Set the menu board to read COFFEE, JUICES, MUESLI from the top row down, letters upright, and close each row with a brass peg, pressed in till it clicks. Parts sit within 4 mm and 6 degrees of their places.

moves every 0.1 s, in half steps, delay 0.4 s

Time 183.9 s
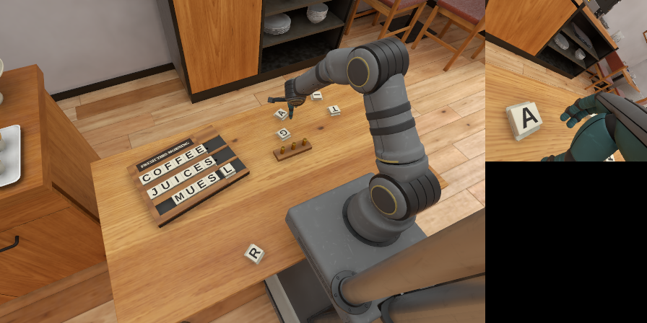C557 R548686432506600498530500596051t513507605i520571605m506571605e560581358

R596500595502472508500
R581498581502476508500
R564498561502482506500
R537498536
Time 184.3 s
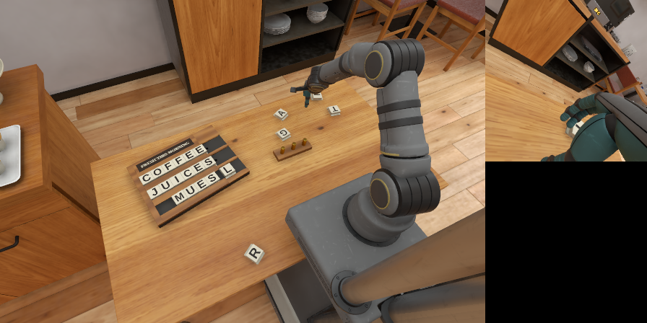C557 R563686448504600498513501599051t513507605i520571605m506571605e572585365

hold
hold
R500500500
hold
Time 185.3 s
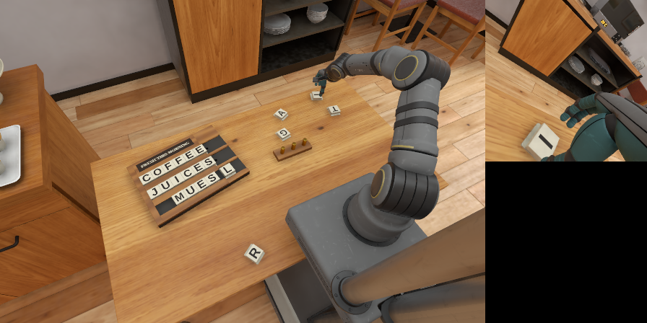C557 R577686461500600500499500600051t513507605i520571605m506571605e595597371

R500534500t500505500i500495500m500495500
R500522500
R500512500t500504500i500495500m500495500
Rt500504500i500495500m500495500
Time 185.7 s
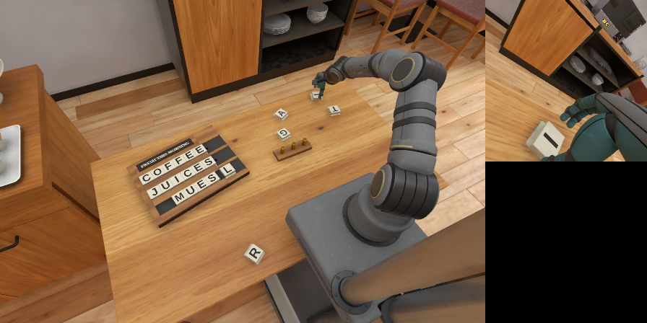C557 R577690462500600500498500600051t513507605i520571605m506571605e595599372

Rt500504500i500495500m500495500
R500498500t500504500i500495500m500495500
R500486500t500503500i500498500m500499500
R497472497t500509499i500496499m500497499e494478494
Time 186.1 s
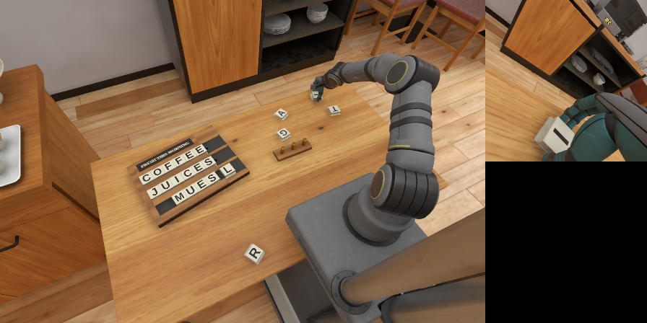C557 R576695462500600500498500600042t513512605i520566606m506566605e594602374

R482454483500506500500t501516497i499494499m500494498e474450483
R463444462500512500500t501518496i499493498m499493497
R437450434500522500500t501518496i499491498m499491497
R419464412500530500500i499490498
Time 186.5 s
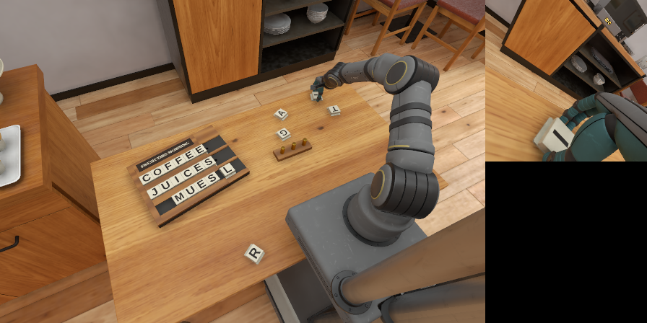C557 R576695462500600500498500600037t513512605i520562606m506562606e594602374

R407480400500534500500
R403488394500536500500
R403494393500538500500
R403498393500538500500
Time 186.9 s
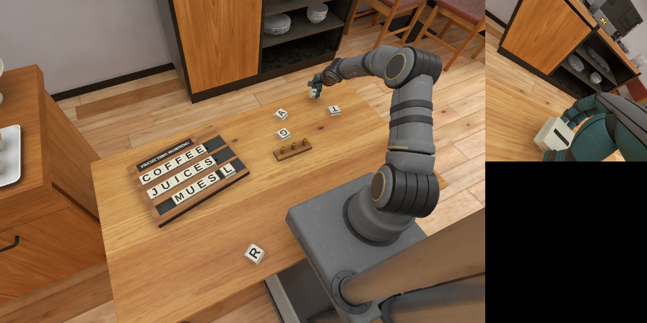C557 R572687457500600500503500600035t513515604i520562605m505562605e587592370

R401500393499536498500e425476444
R400500391499536498500
R398500392499536498500
R400502391499536498500
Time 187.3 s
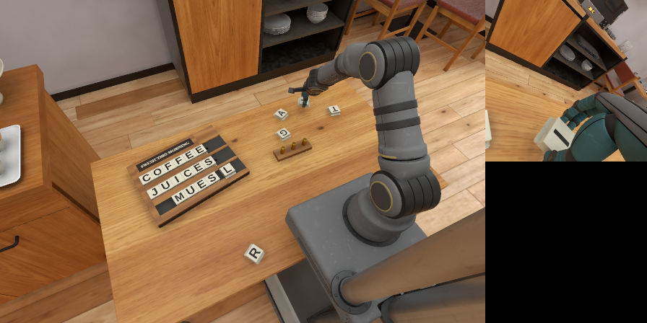C557 R556684441499600500522500598035t513515604i520562605m505562605e566581361

R400502391497536499500
R400502391497536499500
R398500392498536501500
R398500392500536500500
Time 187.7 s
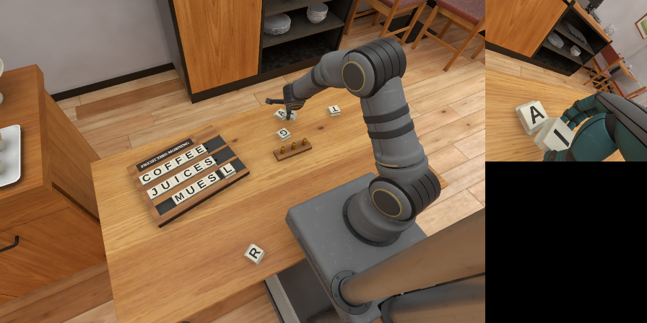C557 R540684424499600501541500591035t513515604i520562605m505562605e555578352

R401500393500536500500
R401500393497534499500e445528472
R401500395497534499500
R404500396498534501500
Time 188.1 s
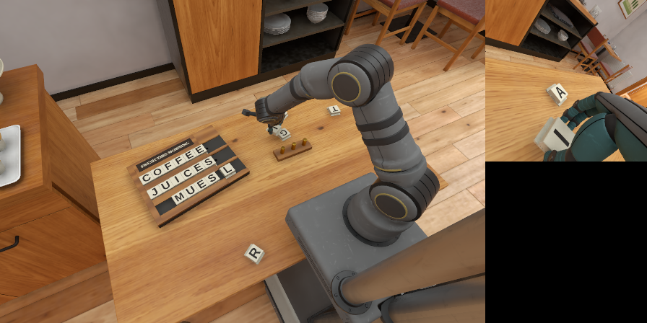C557 R524684406500600500559500581035t513515604i520562605m505562605e548578347

R419504412500528500500
R441506435500522500500
R467506462
hold
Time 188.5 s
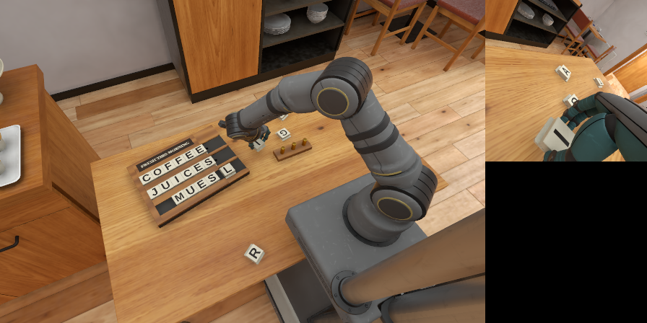C557 R508684389500600500574500568035t513515604i520562605m505562605e539582342

hold
hold
hold
hold
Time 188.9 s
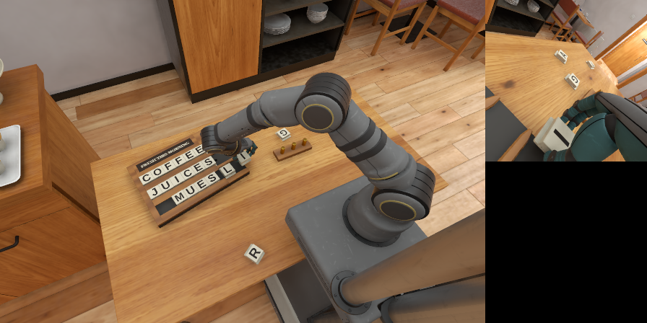C557 R497685377500600501582499557035t513515604i520562605m505562605e533587340

hold
R503498503
hold
R503498503
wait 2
R503510503499500503500
R503522503499498503500
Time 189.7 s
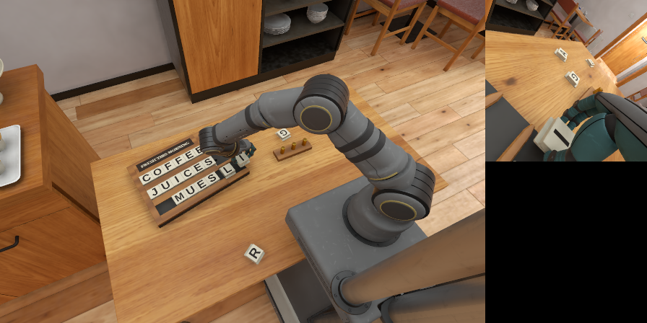C557 R496685376500600500583500556035t513515604i520562605m505562605e533588339

R503528503
R501524502
R500516500
R492510496
R478504484
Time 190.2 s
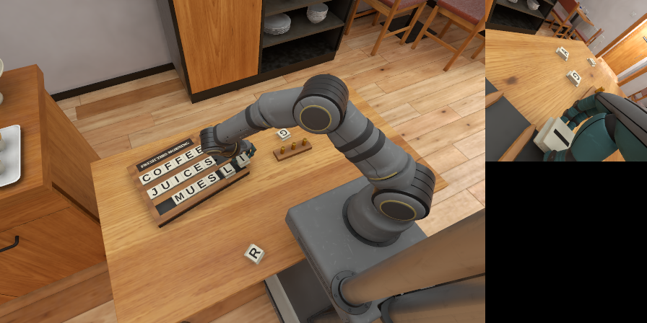C557 R496687376499600500582501557035t513515604i520562605m505562605e532588340

R459502471
R446500463
R441500460t501513498i499493499m500493499
R452500467t500504500i500498500m500498500
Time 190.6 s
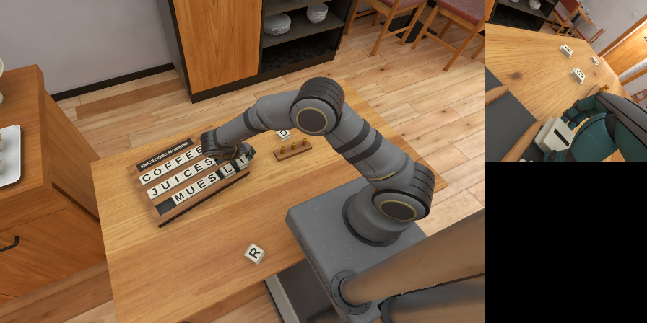C557 R496690376499600500582501557035t513515604i520562605m505562605e531590340

R467500477t500499500i500501500m500501500
R484500488t500499500i500501500
Rt500498500i500502500m500502500
Rt500498500i500502500m500502500
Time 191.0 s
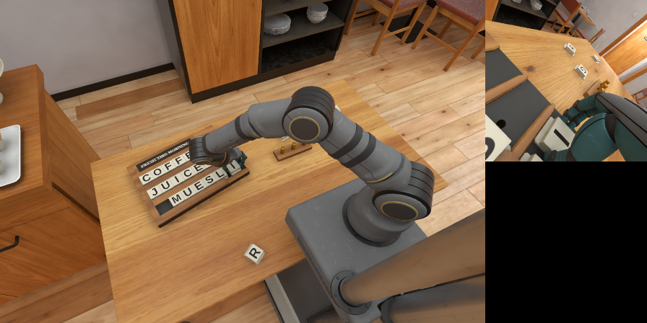C557 R487690370499600500582501557035t513515604i520562605m505562605e528594339

Rt500495500i500505500m500505500
R500498500t500494500m500505500
Rm500503500
Rt500496500
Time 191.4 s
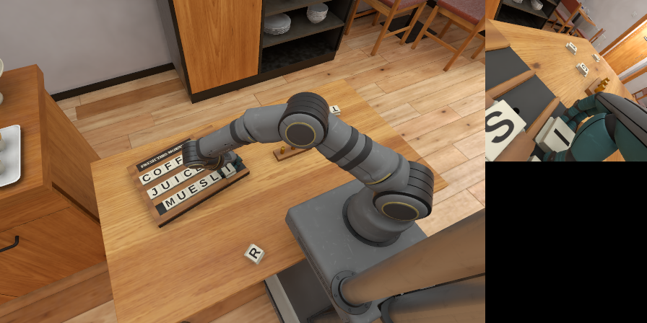C557 R484690368499600500582501557039t513513605i520564606m505564605e526596338

hold
R501498502499500503500
R503494503492500513500
R505490503485500524500
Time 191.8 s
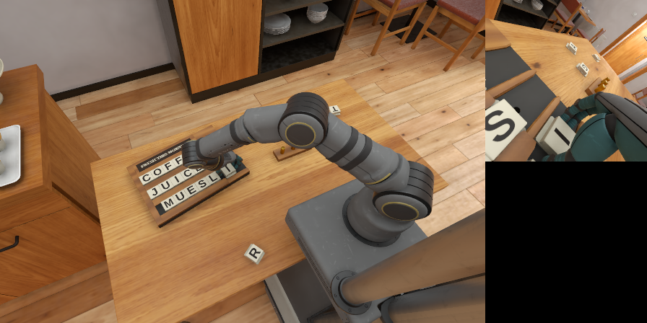C557 R484690368499600500582501557048t512509605i520569606m505569605e526596337

R508486504479500534500
R504488499477500535500t500502500e543450518
R489492491483500524500
R473496481490500514500
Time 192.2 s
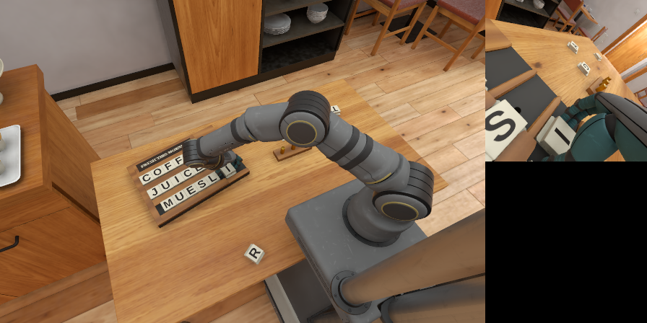C557 R484690368496600498582505557049t512507605i520569605m505569605e527596338

R462498474
R460500473t500501500
R467500477e486520502
R476498485e492518507
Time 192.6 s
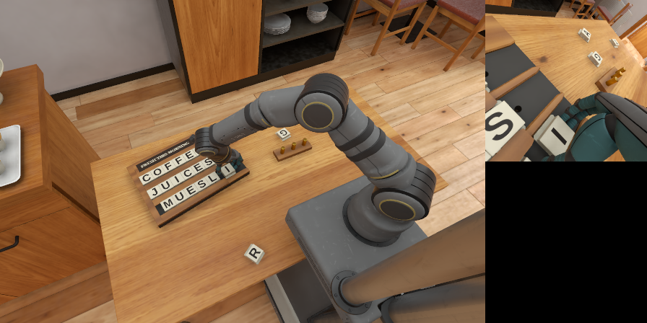C557 R483688367479597487580524555048t512508605i520569606m505569605e533588341

hold
R495498497
hold
hold
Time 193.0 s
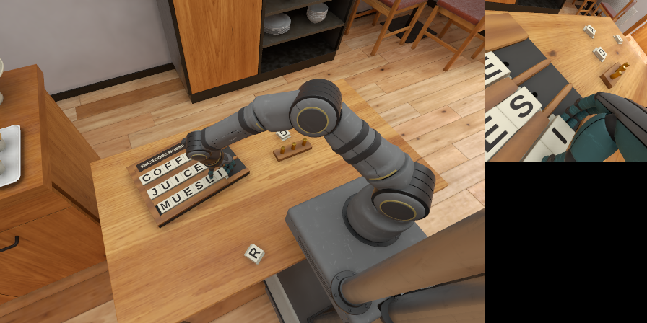C557 R477689363478597486579526555048t513509605i520570606m505569605e531590340

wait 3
Ri500499500m501499500
hold
hold
R503490501508500487500
R508482504515500476500t500502500i501500500
R527470512517498476500t500508500i500501500m499500500
R552466523512494484500t500502500i500499500m499499500
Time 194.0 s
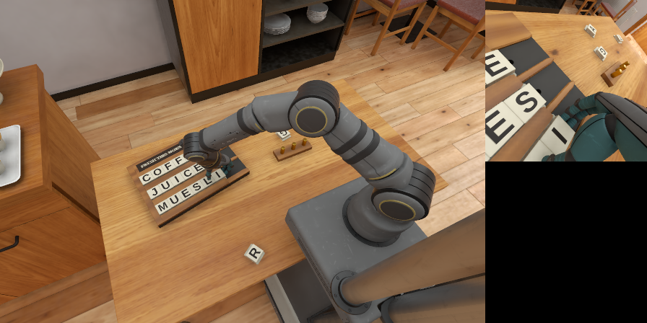C557 R476688362478597486579526555048t513509605i520570606m506570605e530592341

R586466540506490492500t500505499i499496499m499496499
R613472550504486494500t500501500i500498500m500497500
R630482557504484494500t500504500i500494500m500495500
R635490560504484492500t500503500m500495500
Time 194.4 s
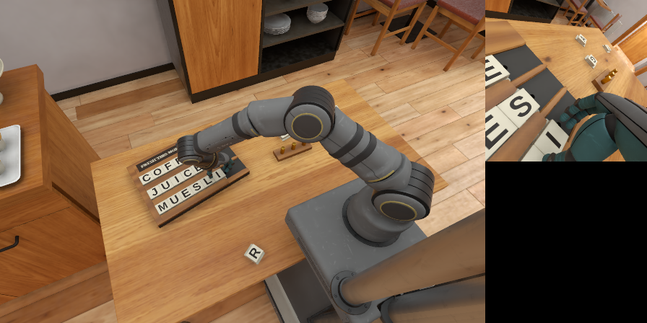C557 R478686363488599493581514557044t513513605i520570606m506569605e528593339

R637496561502484493500t500504500i500495500m500495500e563444499
R637498561502484493500t500504500i500495500m500495500
R637500561503484495500t500501500i500499500m500499500
R637500559504482494500t500508498i500496499m500496499
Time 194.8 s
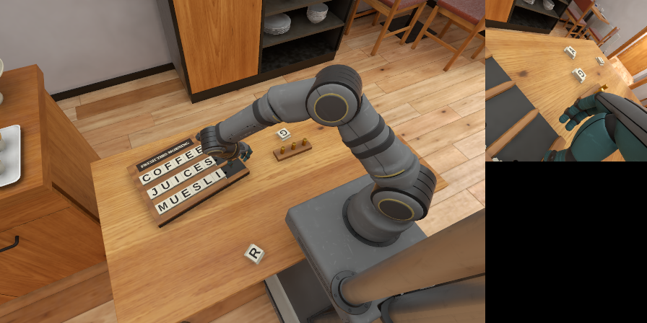C557 R495682371492600495577510563037t513516605i520565605m505565605e537583340

R637500561504482494500t500501500i500499500m500499500
R637498559504484494500t500506499i500496499m500497499
R637496559504484494500t500498501i500499501m500500501
R632494557505484496500t500502500i500499500m500498500
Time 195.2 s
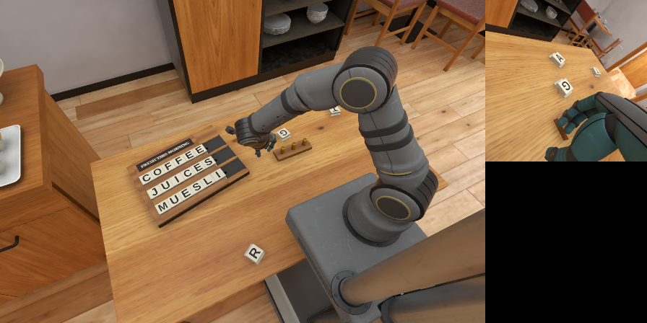C557 R517681381495600496571506570029t513519604i520561605m505560605e547574340

R610492549503486497500t500497501m500500501
R583490536503490497500
R549492522m500501500
Rt500499500
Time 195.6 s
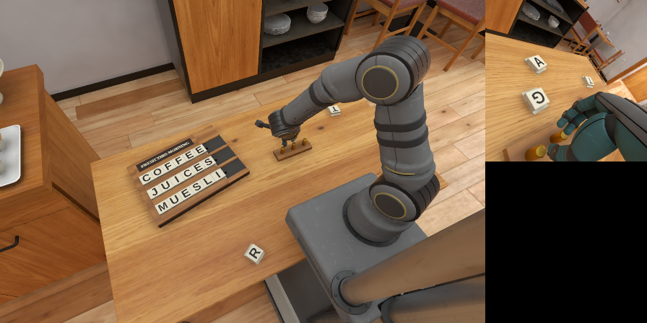C557 R539681391498600498564502577023t513523604i520558605m505558605e556569340

hold
hold
hold
R503500497
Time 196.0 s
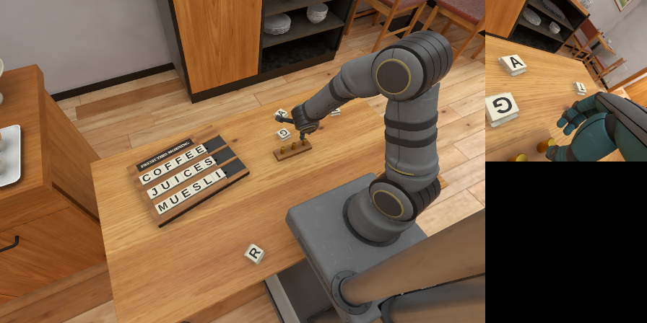C557 R552680397500600500559500580025t513521605i520558605m505558605e562567339

R504502494
R504508494
R503514497
R502520499
R501522502
R501524502
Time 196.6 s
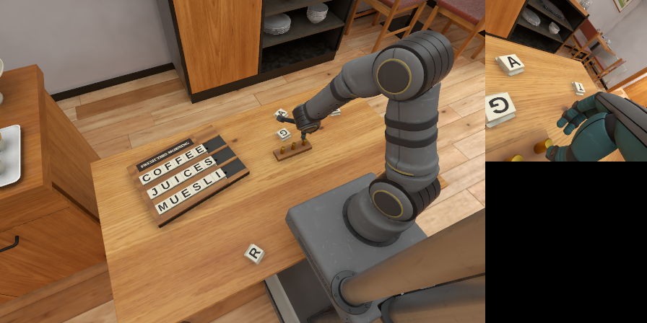C557 R553680396500600500559500580025t513520605i520558605m505558605e562567339

R501526502t500503500i500498500m500497500
R500524500t500505500i500496500m500495500
R500520500t500505500
Rt500505500i500496500m500495500
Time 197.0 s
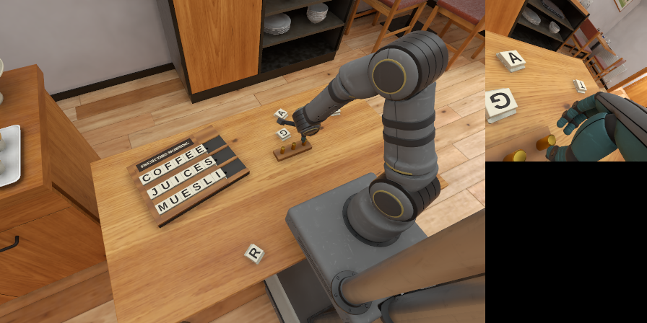C557 R553683396500600500559500580025t513520605i520558605m505558605e561568340

Rt500505500i500496500m500495500
Ri500496500m500495500
Rt500505500i500496500m500495500
Rt499500500i500496500m500499500
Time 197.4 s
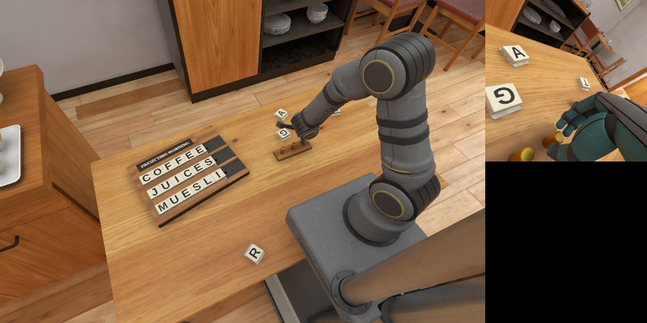C557 R553687396500600500560500580018t513524605i520555605m505554605e559570343

Rt500503499i500499500m500498499
R501494502t501509497i499497499m500496498
R501486502t502516495i499495498m500493497
R503474501t501512496i499496498m500494497
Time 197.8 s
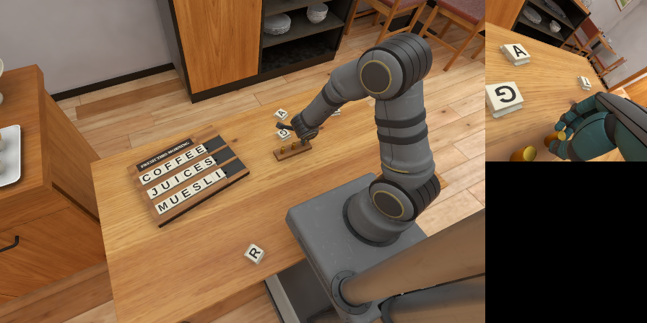C557 R553687396500600500559500580010t513528605i520551605m505550606e558570343

R502464499t501512496i499495498
R502456499
R500454500m499493497
R501452502
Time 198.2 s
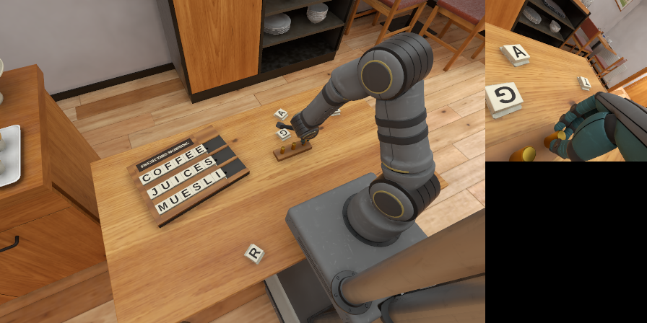C557 R553687396500600500559500580008t513529604i520550605m505549605e559570343

R496454501500498500500
R477466501500492500500
R451480499500482500500
R415492498500470500500
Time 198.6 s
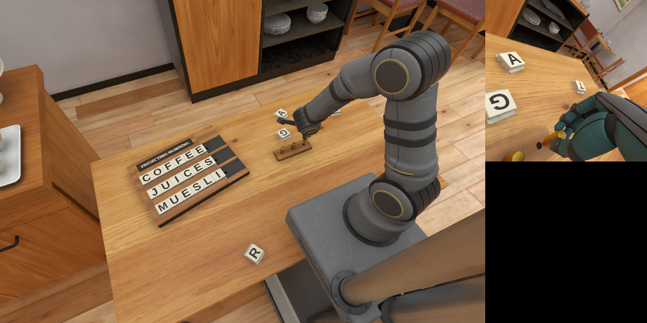C557 R553680396500600500559500580008t513530604i520550605m506549605e562567339

R388498498500462500500
R373500497500456500500
R366500495498454501500
R363500493498452501500t501512496i499493498
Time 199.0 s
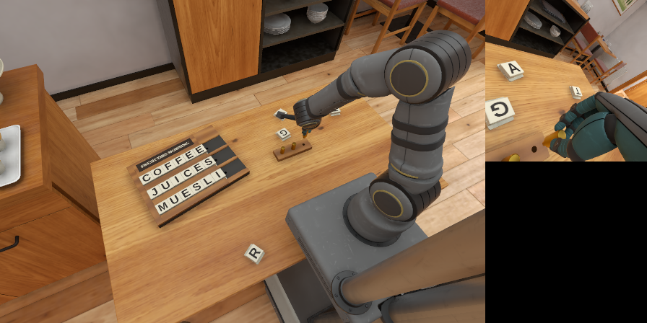C557 R550674396500600500557500582008t513530604i520550605m505549605e565564335

R363498493499454503500t501514495m500493497
R364498495501454502500t501515494i499492497m500492496
R364498495501454502500e456526512
R364500495501452502500
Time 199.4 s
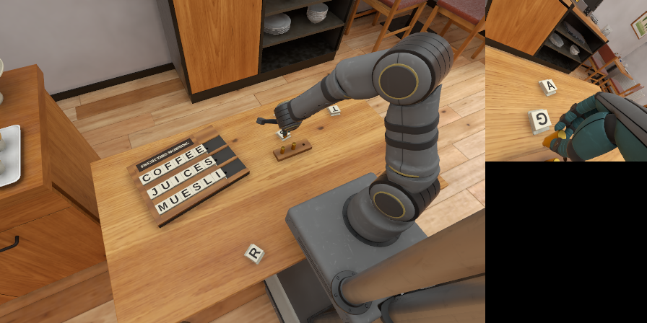C557 R531674395500600500537500593007t513530604i520550605m505549605e560566336

R364500495501452502500
R364500495501452502500
R364500495500452500500
R364510495500454500500
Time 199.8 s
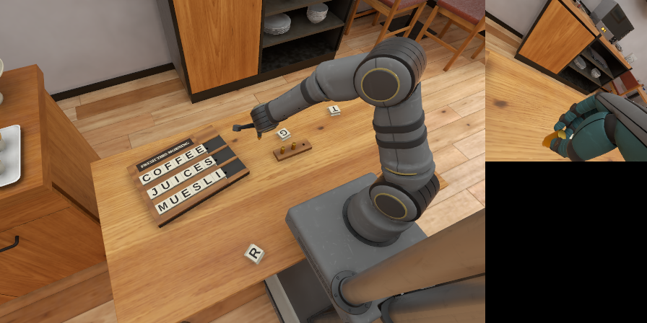C557 R509674394500600500512500599007t513530604i521550605m505549605e554570339

R368520496501454502500
R390528497501462502500
R418526499501470502500
R453518498
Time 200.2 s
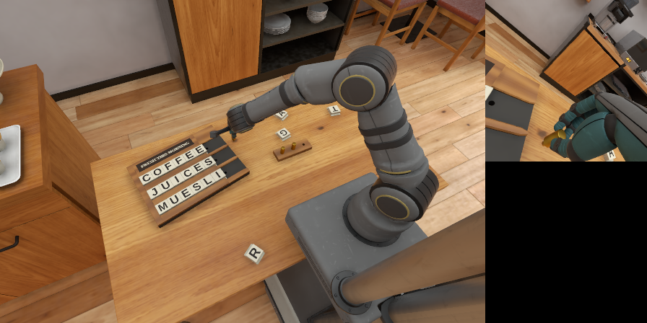C557 R487674393500600500485500599007t513530604i521550605m505549605e547576342

hold
hold
hold
hold
